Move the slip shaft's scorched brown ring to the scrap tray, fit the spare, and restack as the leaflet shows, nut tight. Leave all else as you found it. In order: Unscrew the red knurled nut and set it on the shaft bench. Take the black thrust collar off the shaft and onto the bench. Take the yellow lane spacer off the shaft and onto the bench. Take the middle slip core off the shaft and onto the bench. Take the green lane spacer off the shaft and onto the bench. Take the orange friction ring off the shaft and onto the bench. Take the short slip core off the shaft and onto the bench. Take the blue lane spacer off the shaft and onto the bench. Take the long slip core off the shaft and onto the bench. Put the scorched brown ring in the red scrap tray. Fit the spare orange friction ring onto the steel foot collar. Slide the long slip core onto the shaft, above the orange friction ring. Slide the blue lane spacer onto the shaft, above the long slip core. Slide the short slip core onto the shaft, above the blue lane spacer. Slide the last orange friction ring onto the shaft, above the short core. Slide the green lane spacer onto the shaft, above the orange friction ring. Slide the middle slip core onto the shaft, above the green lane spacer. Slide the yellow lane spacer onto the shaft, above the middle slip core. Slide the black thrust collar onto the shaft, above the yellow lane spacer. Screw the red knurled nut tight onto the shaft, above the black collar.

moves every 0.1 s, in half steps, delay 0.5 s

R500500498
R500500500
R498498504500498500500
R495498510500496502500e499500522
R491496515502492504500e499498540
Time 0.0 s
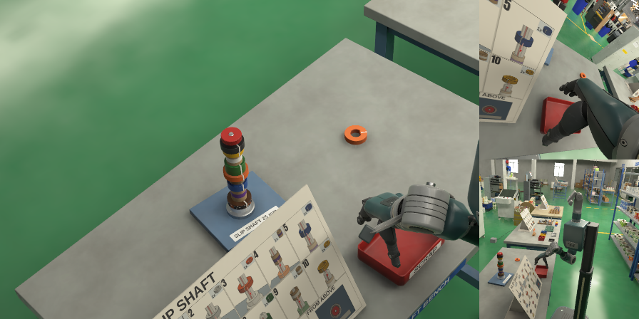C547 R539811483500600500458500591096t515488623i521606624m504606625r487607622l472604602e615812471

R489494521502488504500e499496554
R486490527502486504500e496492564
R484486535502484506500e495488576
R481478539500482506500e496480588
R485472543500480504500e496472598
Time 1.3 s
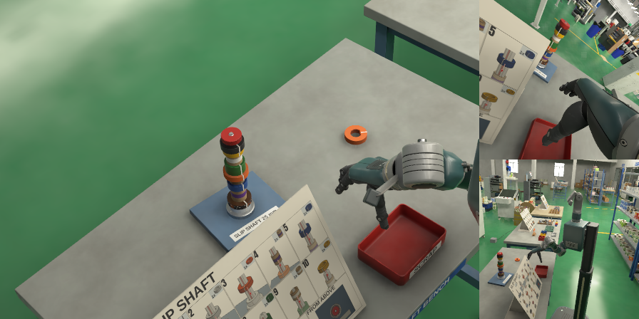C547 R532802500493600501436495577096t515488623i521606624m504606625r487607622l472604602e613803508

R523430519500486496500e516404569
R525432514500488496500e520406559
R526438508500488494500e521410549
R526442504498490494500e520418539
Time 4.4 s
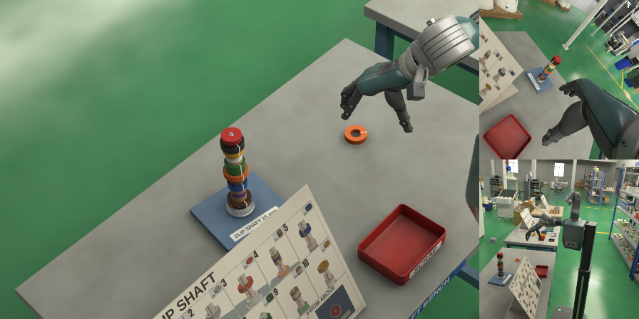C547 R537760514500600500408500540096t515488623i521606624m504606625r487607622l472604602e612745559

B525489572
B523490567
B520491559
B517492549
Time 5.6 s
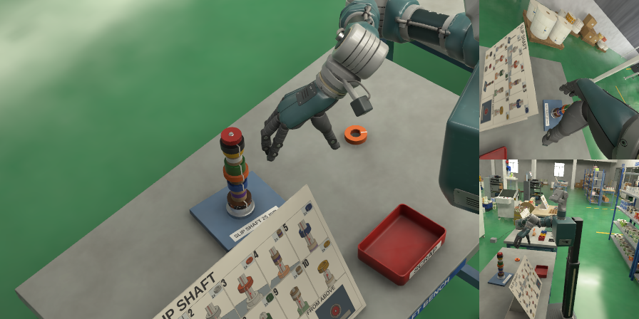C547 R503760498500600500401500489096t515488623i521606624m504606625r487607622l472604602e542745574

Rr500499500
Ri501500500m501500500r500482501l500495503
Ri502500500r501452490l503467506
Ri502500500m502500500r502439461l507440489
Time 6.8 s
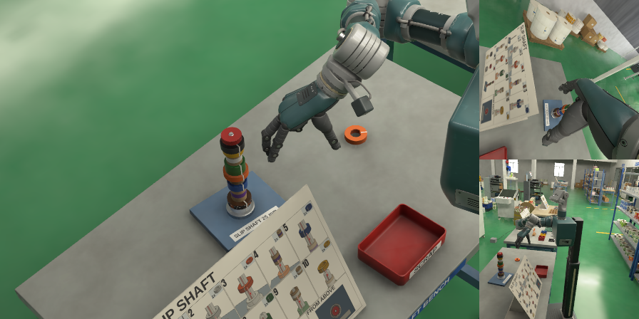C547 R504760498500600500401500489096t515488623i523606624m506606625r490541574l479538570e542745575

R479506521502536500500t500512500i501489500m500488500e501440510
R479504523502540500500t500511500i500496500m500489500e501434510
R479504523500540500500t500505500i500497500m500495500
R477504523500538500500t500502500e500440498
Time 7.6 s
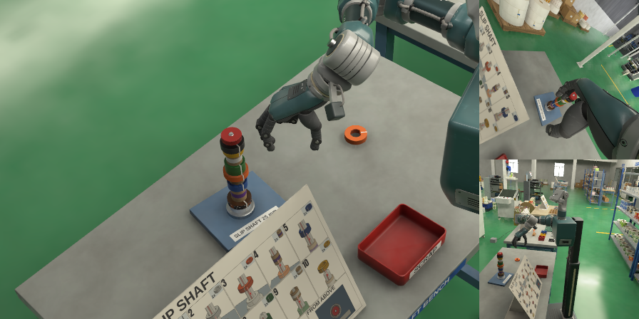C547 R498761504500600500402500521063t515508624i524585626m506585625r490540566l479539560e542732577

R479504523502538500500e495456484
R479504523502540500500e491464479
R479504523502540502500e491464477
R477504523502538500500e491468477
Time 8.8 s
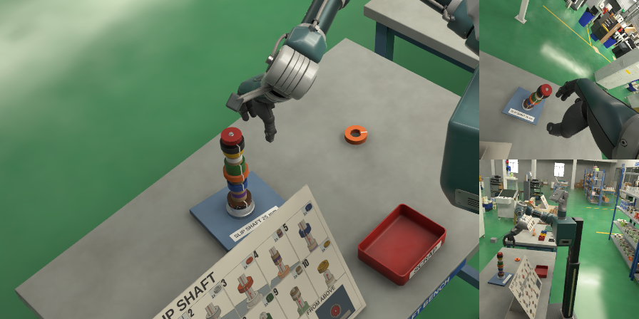C547 R483764520500600500453500588058t515510624i524583625m506583625r490540566l479540560e539703567

R479506523502540500500e484494471
R479506523500540500500e484494471
R479502523500538500500
R481502519500532500500
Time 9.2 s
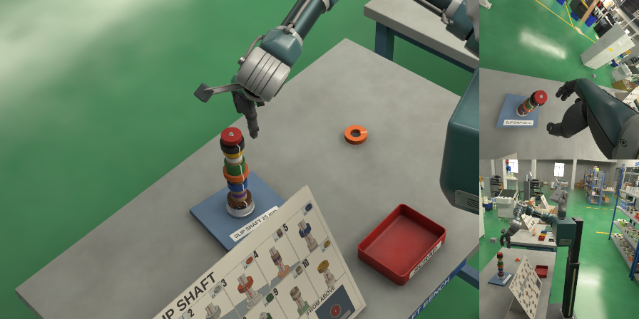C547 R478766525501600500479500598058t515510624i524583625m506583625r490540566l479540560e536701562

R485504515502524500500
R494502508502514500500
hold
hold
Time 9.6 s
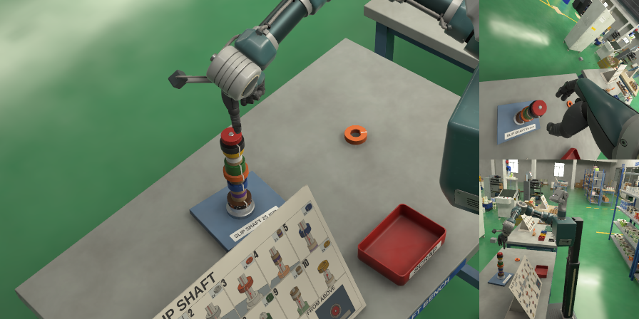C547 R473767531500600500508500600058t515510624i524583625m506583625r490540566l479540560e533701557

R500498496500500502500
hold
R500502498
R500520494
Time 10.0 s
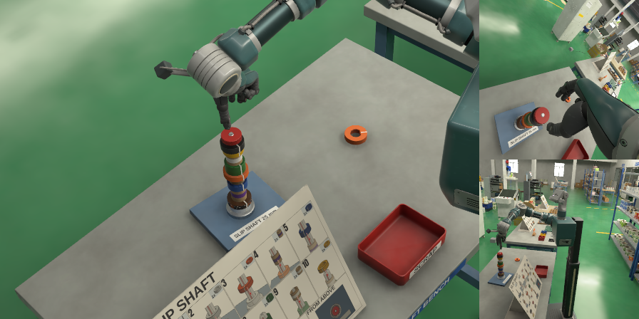C547 R471767534501600500524500597058t515510624i524583625m506583625r490540566l479540560e531703555

R501540490
R501552488
R501552490
R500544494e490522493
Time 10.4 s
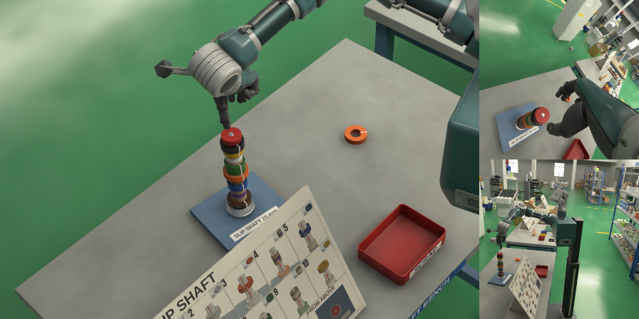C547 R471767534500600500524500597058t515510624i524583625m506583625r490540566l479540560e531703555

R500534496t500502500i500498500m500498500e494512494
R502520496t500508500i500492500m500492500e496512498
R502510498t500512500i500488500m500488500e498510500
Rt500511500i500488500m500488500
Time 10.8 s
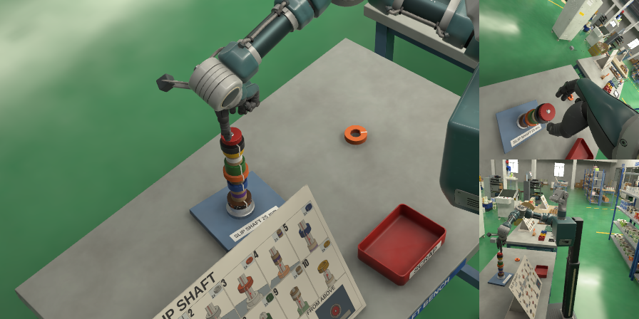C547 R470776533500600500524500597058t515510624i524583625m506583625r490540566l479540560e529707554

Rt500502500i500498500m500499500
Rt501514497i499494498m500496498r500500498l500500498
Rt503530490i498485496m500488495r500500497
Rt504540484i498479494m499482493r500500497l501500497
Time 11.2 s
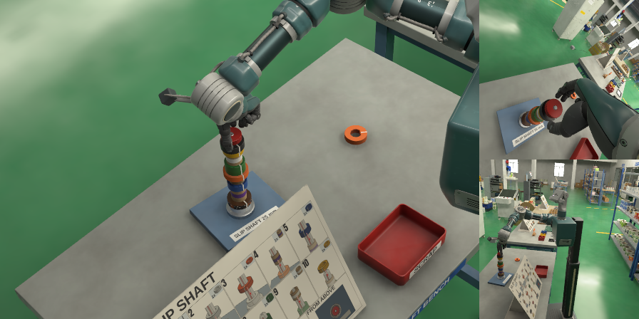C547 R470782532500600500524500597053t515513624i524580625m506580625r490540566l479540560e528711553

R502498498500492500500i498478494r500500497
R502498500500484500500t505540483i497475493m500481493r500500497l501501498
R502498500500472500500t504537485i497476493m500483494r500500497l501500498
R500498500500458500500t502534487i497478494m500486495r500500497l500500498
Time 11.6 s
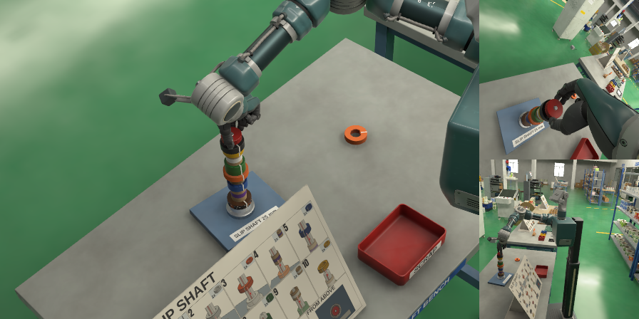C547 R470783532500600500524500597034t515522624i524573625m506570624r490540565l478540559e528711553

R498498500500444500500t499530489i498482495m500489496l500500498
R498498500500432500500t496526491i500484496m501492497r500501497l500500498e528478536
R498500502500424500500t493524493i500485497m501494498l500501498
R498500500500422500500t493522494i500486497m501495498r500501498l500501498
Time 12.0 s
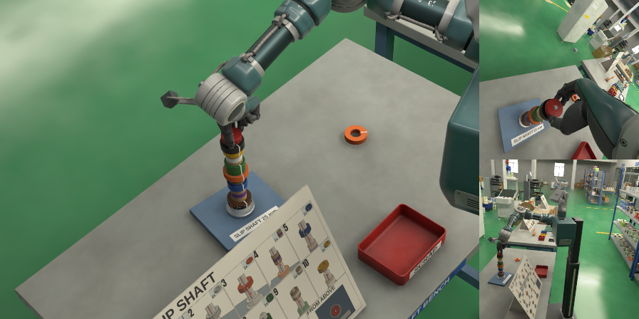C547 R470783532500600500516500599032t517524624i524572625m506568624r490540562l479540556e528711554

R498500498500448500500t496521494
R502500496500478500500t500519495i499487497r500501499l500501499
Rl500501499
Rt502520495m500492497r500501499
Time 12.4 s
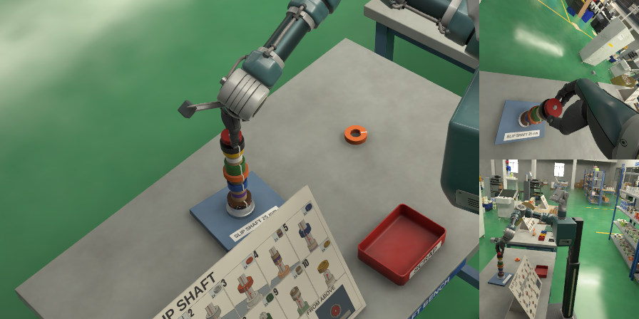C547 R471782533500600500475500597032t520523624i523573625m505567624r490540558l479540553e533707560

R502500496498496500500t503526492i498485496m500489496r499501499
R502500496498462500500i498484496r499501499e523494523
R500500498498420500500t504527492m499488496
R500500498498396500500i497484496r500501500e564502564
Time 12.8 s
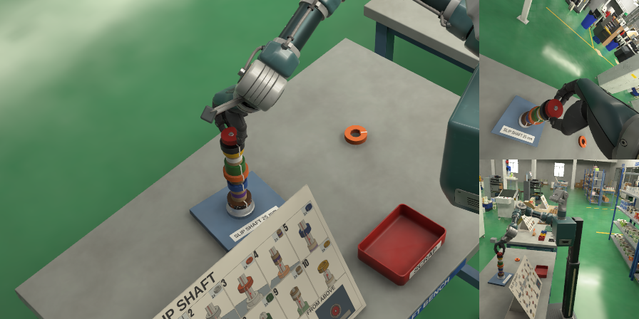C547 R470782533500600501446500584033t513523624i524572625m506569624r490541557l478542551e538706567

R500500496498392500500
R500500494500402500500e555510550
R500500494498412500500e540500531
R500500494498420500500t503525493m500489497
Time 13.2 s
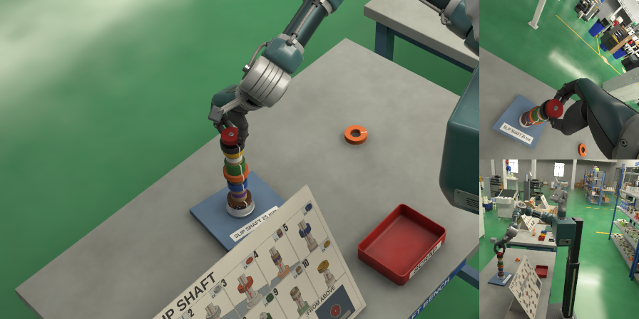C547 R470782533500600500432500573032t513523624i525572625m507569624r490542556l478542551e540705569

R502500494498426500500
R502500494498432500500e511528517
R502500494498436500500t504523493i499484496e501536512
R503500492498434500500
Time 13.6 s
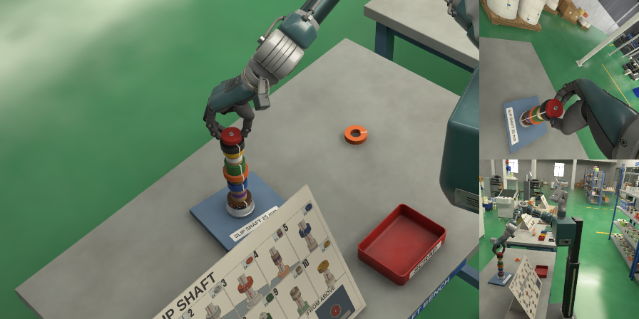C547 R469782534500600501400500509032t514524624i523572625m505569624r490543556l478542551e552706581

R503500492498430500500t504522494i499485497m501490497
R503500492498426500500i498486497
R503500490500416498500t504522494m500491497e463562482
R503500490500402498500t504521494e438554460
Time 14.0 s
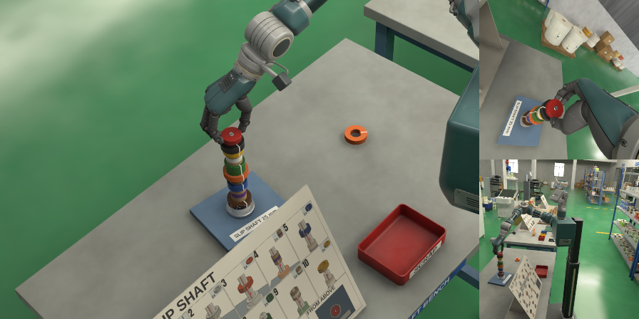C547 R469782534500600500409500458032t513523624i523572625m505569625r490543556l478542551e557708585

R503500490498392498500e426542441
R505500490498390498500i499487497m500492497e418528427
R505500490500390498500t504522494i499486497m500492497e415516412
R507498490500390498500t504524493m500491497e418506401
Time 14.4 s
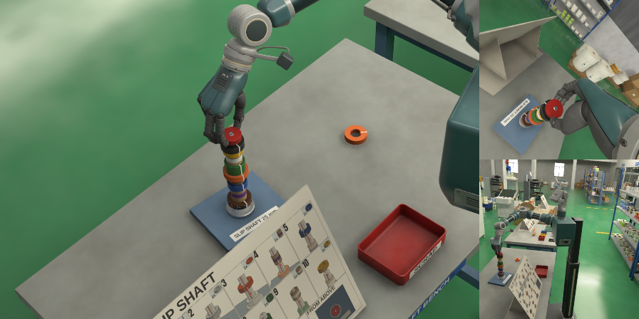C547 R468782534500600500442500419033t514523624i524572626m506569625r490543556l478542551e555721587

R506498492500390498500e425504393
R506498494500392498500t503521495i499489497m500493498e435500392
R506498494500410498500t501509498i499495499m500497499
R506498494502432498500t499500500i500501500m500501500
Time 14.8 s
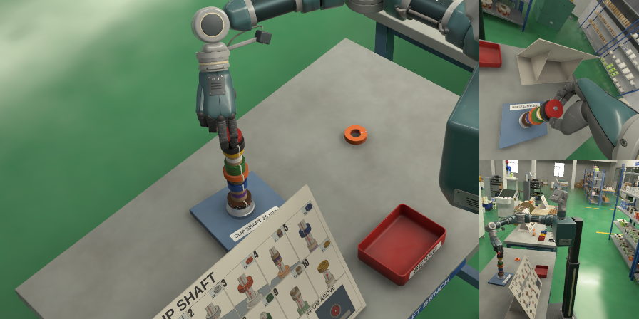C547 R468782533499600500514500401033t514522624i524572625m506568624r490543556l478542551e542729576

R506498496502460498500t499499500i500501500
R504498498502488498500t499499500i500502500m500502500
R502500500502532500500t499499500i500502500m500503500
R502500500500576500500t499496500i500504500m500505500
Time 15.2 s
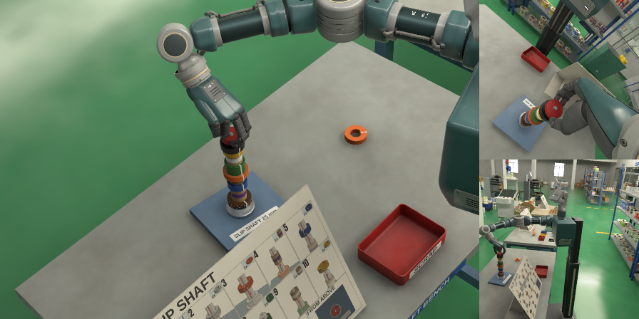C547 R468782532499600499574500433033t515522624i524571626m506568624r490543556l478542551e527729556

R504500502500602500500t500492500i500508500m500510501r500500503l500500503
R504500502500610500500t500494500i500506500r500499504l501498505
R504498502500610502500m501506501r500498507l501498506
R502498500498610502500r500499504l500499503
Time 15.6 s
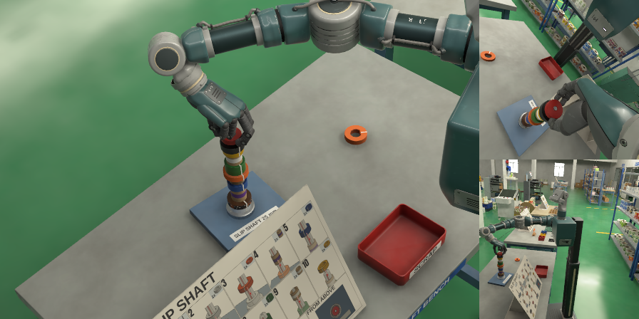C547 R469782532500600500590500457038t515519624i524574626m505570624r490543556l478542551e523728548

R502498498498610500500r500500503l500500502
R502498498500608500500r500500502l500500502
R504498498500602502500
R504498498500596502500
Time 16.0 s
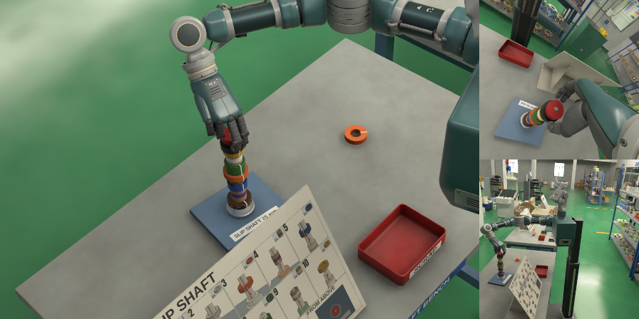C547 R468782532500600501539501408053t515512625i524581626m506580625r490542560l478541555e532731565

R502498498498586502500r500499501l501499501
R502498496498572502500e513348487
R502500496500562502500r500499501e488284441
R500496504502566502500
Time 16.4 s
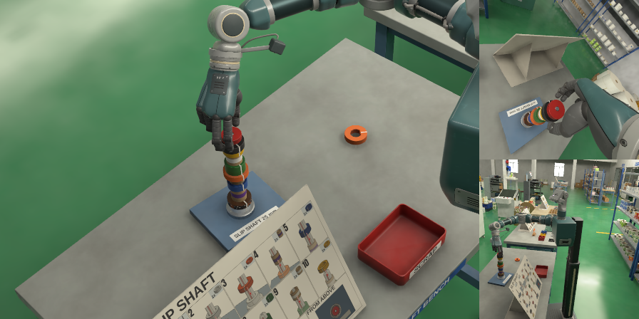C547 R469782533501600501463502407054t515512625i524581626m506581626r490541564l478540558e548732582

R503496512502566500500e478336400
R505496508500554500500e478394410
R504500502500546500500e482446441
R504502498500544500500e489486477
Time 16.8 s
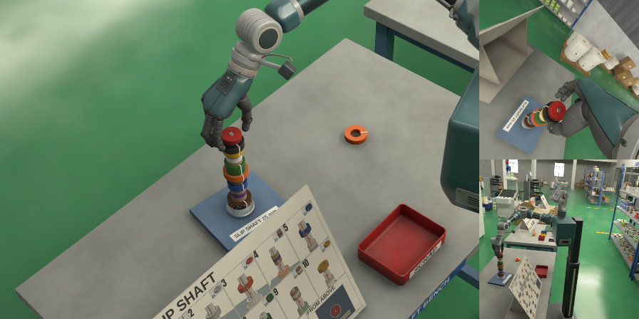C547 R469783532501600499420500439054t515512625i524581626m506581626r490540565l479539560e556720587

R502502496502546500500e494516508
R500500496502562500500e490542525
R500500494500584500500e476564527
R500500496500600500500e458554497
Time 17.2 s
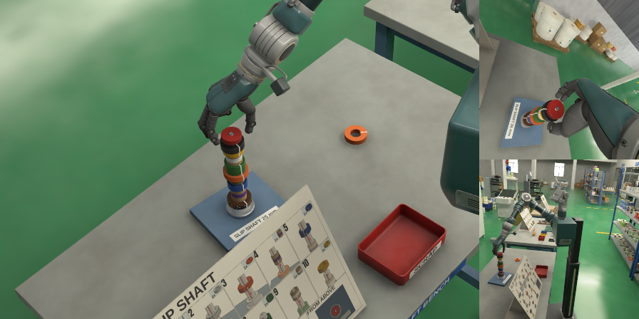C547 R469782533500600500403500478054t515512625i524581626m506581626r490540566l479539560e552685569

R500500494502606500500e445552476
R499498492502606500500e439572476
R500500494502608498500e438580470
R502502498500608498500
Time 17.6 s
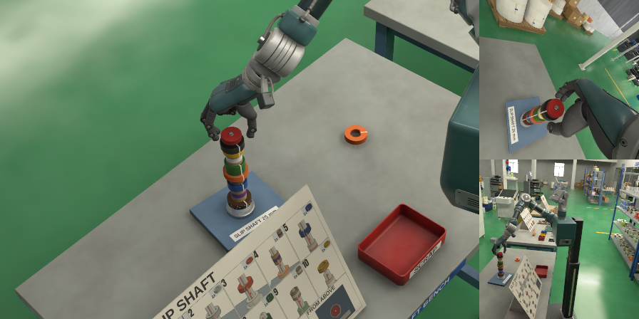C547 R470782533500600500402500518054t515512625i524581626m506581626r490540566l479539560e550686568

R502502494500608498500t500501500i500499500m500499500
R503500492502594498500t500506500i500494500m500493500e456528441
R503500492502572498500t500512500i500488500m500488500e469522454
R502500496500544500500t500512500i500489500m500489500e482514473
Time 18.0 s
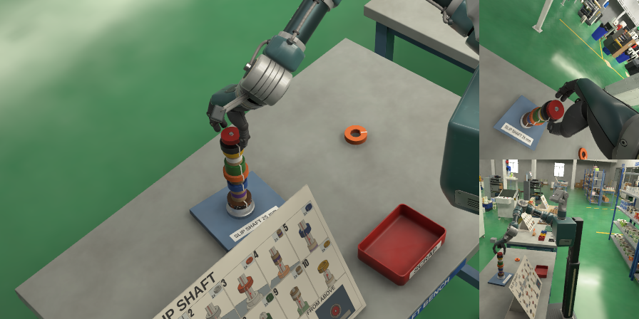C547 R469782533499600500442500581054t515512625i524581626m507581626r490540566l479539560e540699566

Rt500504500i500494500
R504500496500504500500t501507498i499495499m499494498
Rt503525493i498488497m499488495r500500498l500500498
Rt504538486i497481494m499482492r500500497l501500497
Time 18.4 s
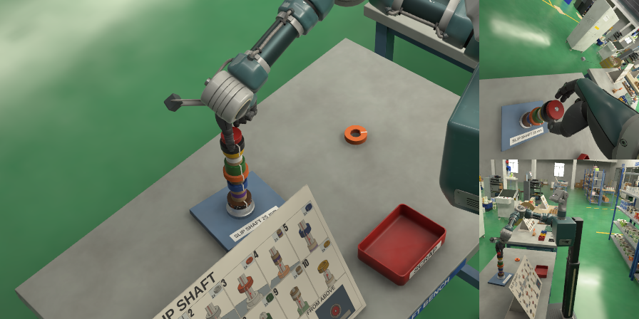C547 R469782533500600500504500600050t515514625i524579626m506579626r490540566l479539560e530709556

R502500496500472500500t503535487i498482494m499483493r500500497
R502500498498430498500t503535488i498481494m500482493r500500497l501501497
R502500498498400498500t502532489i498481495m500483494r500500497e541472555
R502500498498392500500t502530490i497483495m500484494r500500497l500500498
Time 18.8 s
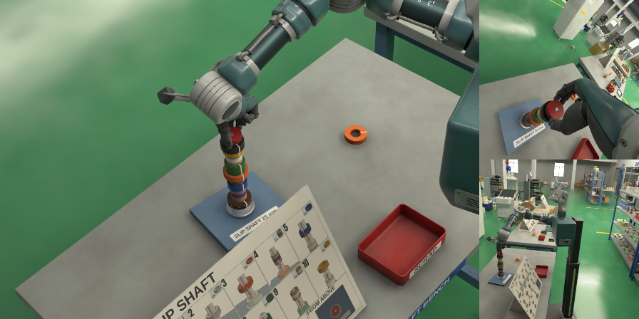C547 R469782533500600500524500597036t515520624i524571626m506571626r490540566l479539560e528710553

R502500496500392500500t502527492i497485496m499486495r500501497l500500498e556480568
R502500496500392500500t501524493i497487497m500487496l500500498
R502500496498390500500t500522494m500488496r500501498l500501498e568498572
R504500494498390500500t500520495i498488497m500489497r500501498l500501498
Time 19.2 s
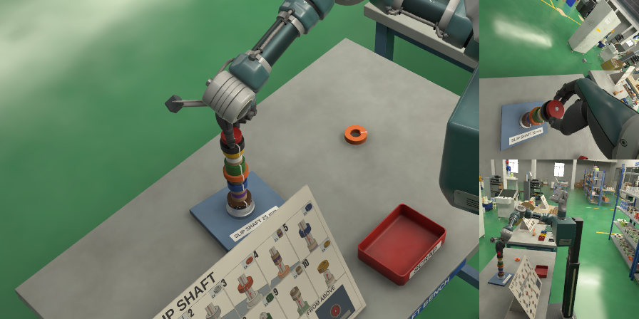C547 R469782533500600500492500600033t515522624i525570625m506571625r490540562l479540556e530708556

R504502494498398500500e559512556
R504502494498410500500t500519495i499488497r500501499l500501499e548502539
R504502494498418500500t501523494i499486497m500487496r499501499
R504502494498426500500t501524493i499485496m500486495r499501499e523510519
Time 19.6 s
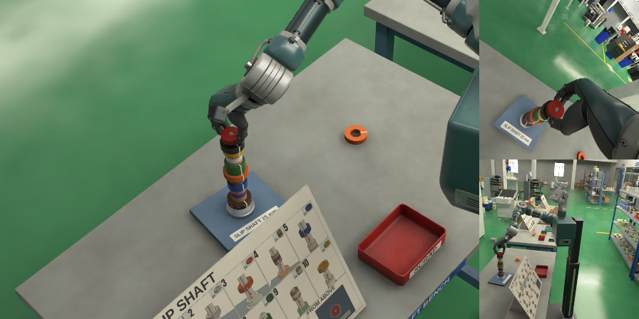C547 R469782533500600500430500572034t516522624i524571625m506571625r490541559l479540553e541704570

R504500496498432500500t502525493i498485496m500485495
R504500496498436500500e509532517
R504502496498436500500r500501500
R504502496500432500500
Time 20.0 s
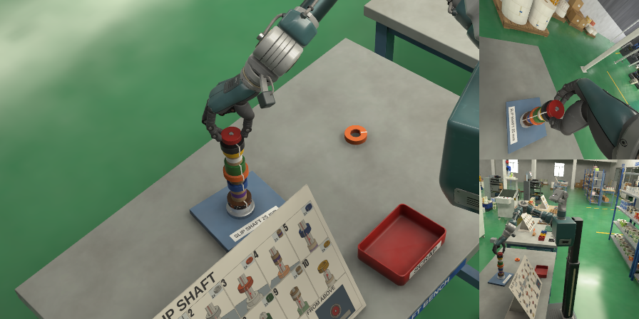C547 R469782533500600501400500499034t515522624i524571626m506571626r490542557l478541551e553704581

R504500494500430498500
R502500494498422498500e471564490
R502500494498410498500
R504500494498400498500
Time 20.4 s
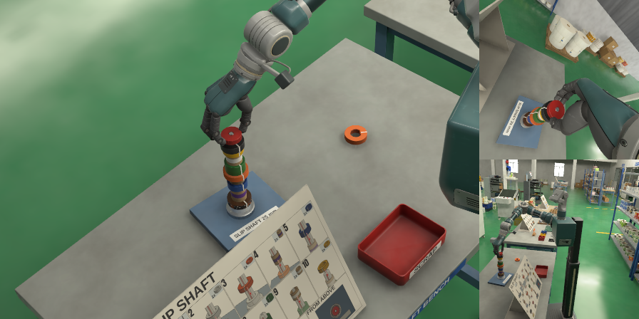C547 R469782533500600500410500457034t514522624i524571625m506571626r490542556l478542551e557708585

R504500494500394498500e426538439
R502500496500392500500t503525493i499487497m500487495
R502500496500392500500e418510411
R502500496500392498500
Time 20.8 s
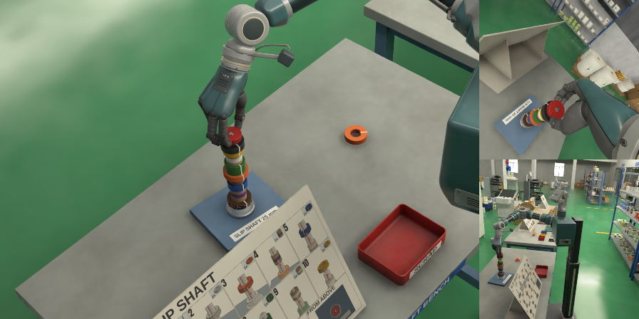C547 R469782533500600501443500418034t514522624i524570625m506571626r490543556l478542551e554721586

R502498496502390498500
R502498496502400498500t501515497i499493498m500493498e440496398
R504498496502422500500t500503500i500499500m500499500
R504498496502446500500t499499500i500501500m500501500
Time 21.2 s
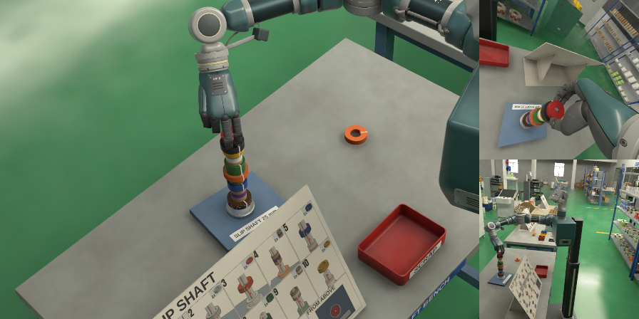C547 R469782533499600500524500403034t514521624i524570625m506570625r490543556l478542551e541729575

Rt499499500i500501500m500502500e484486465
R502500498502508500500t499500500i500502500m500503500
R500500498502556500500t499499500i500503500m500503500
R502500500502592500500t499495499i500508500m500507500r500498502l500499501
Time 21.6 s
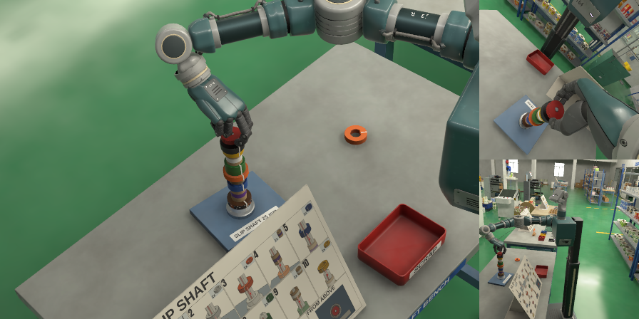C547 R469782532500600499583500445035t515520624i524570625m506570625r490543556l478542551e526729555

R504500502502606500500t500493499i499509500m500508500r500498504l501497503
R504500500500610500500t501496500r500497504l501498505
R502498498500610500500r500499506l500499503
R502498498500610500500i500501500l500500502
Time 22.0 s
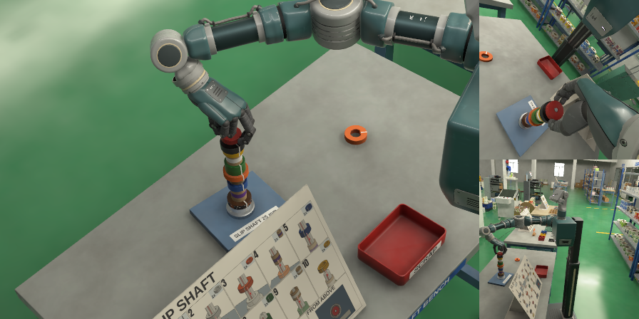C547 R469782532500600499588500452040t515517625i524572625m506573625r490543556l478542551e524728550

R500498498500610502500t500501500r500501503l500500502
R500498498500606502500r500500502l501500502
R500498498500600502500r500500502
R500500496500594502500l501500502
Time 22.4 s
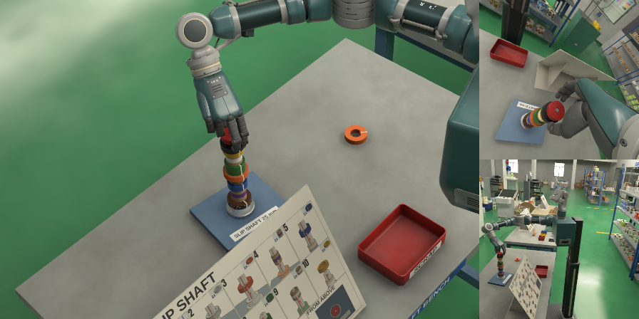C547 R469782533500600500530500405055t514511624i523581625m506581625r490540560l479539555e535731568

R500498496500580502500e519346491
R500498496500566502500e497300456
R500496506502568502500l500500501e487304427
R503496508502566502500
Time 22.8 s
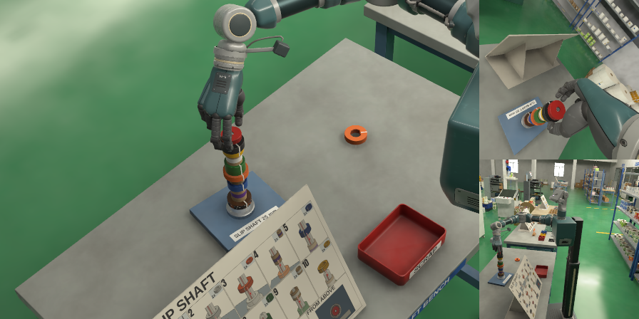C547 R469782533501600501455501411054t515512624i524581625m506581625r490540565l479539558e551731584

R504498504502554500500
R502500502500546500500e479432426
R502502500500544500500e486472463
R502502498500546500500e494506500
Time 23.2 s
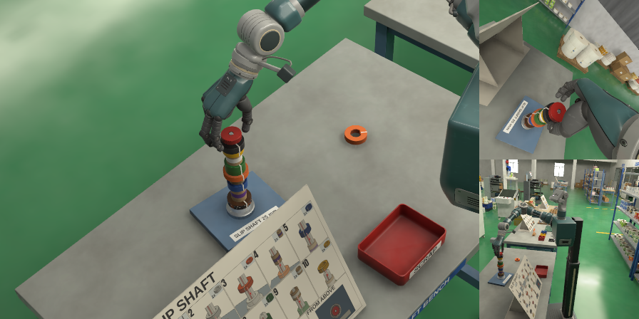C547 R469782531501600500420501441054t515512624i524581625m506581625r490540566l479539559e555709584

R500500496500554500500e493530520
R500500494500576500500e482554527
R500498494502594500500e465560512
R500498496502604500500e449550483
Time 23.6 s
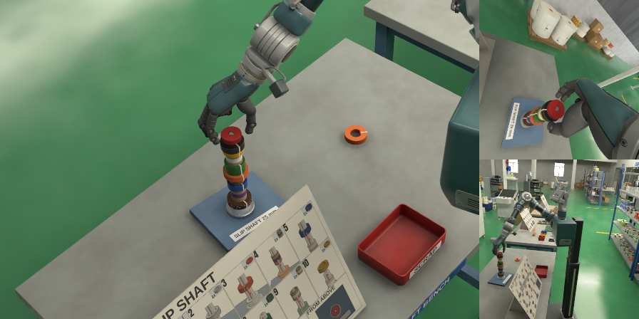C547 R469782532500600500402500482054t515512624i524581625m506581625r490540566l479539560e551683566

R500500494502606500500e441562476
R500500494502608500500e438580474
R502502496500608498500
R502502496500608498500
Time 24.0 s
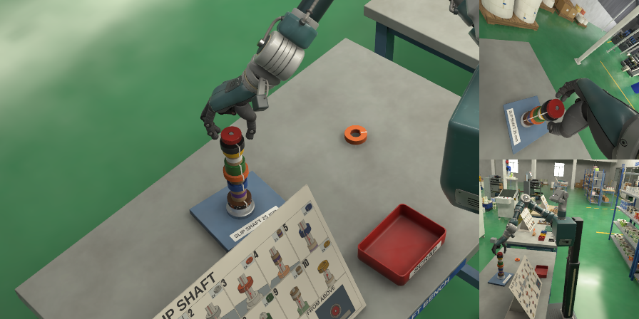C547 R469782533500600499404500529054t515512624i524581625m506581625r490540566l479539560e550688568

R502500494502602498500t500504500i500496500m500496500
R502500494502582498500t500510500i500491500m500490500
R502500496500556500500t500512500i500488500m500488500
R502500498500528500500t500502500i500499500m500499500
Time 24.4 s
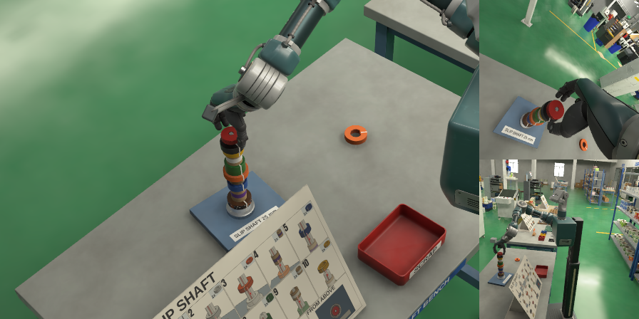C547 R469782533499600500452500588054t515512624i524581625m506581625r490540566l479539560e539701565

Rt501513498i499494499m500495498r500500498l500500498e495500490
R502500496t503530490i498486496m500487494r500500497
Rt505542482i498478493m499480492r500500497l501500497
R502500498500486500500t505539484r500500497l501501497
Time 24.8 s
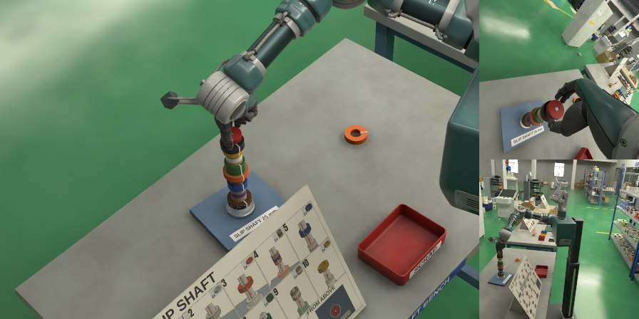C547 R469782532500600500517500599041t515519624i524575626m506574626r490540566l479539560e529709554

R502498500500448500500t505540483i498477493m499480492r500500497
R502498500498412500500t505537485i498478494m500481493r500500497l501501498e535472548
R502500500498394500500t504534487i498480494m500483494r500500497l500500498
R502500498500392500500t503531489i498483495m500485495l500500498e554478566
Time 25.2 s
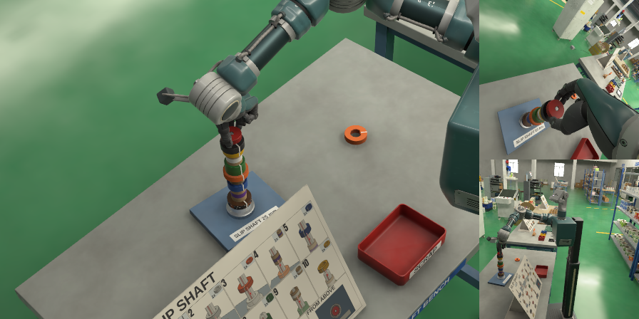C547 R469782532500600500524500597033t515523624i523572625m506571624r490540564l478539558e528709552

R500500498500392500500t502527491i498485496m500488496r500501497l500500498
R500500496500392500500t502524493i498487497m500489497l500501498e564494570
R502500496498392500500t502522494m500490497
R502500494498396500500r500501499l500501499e560512560
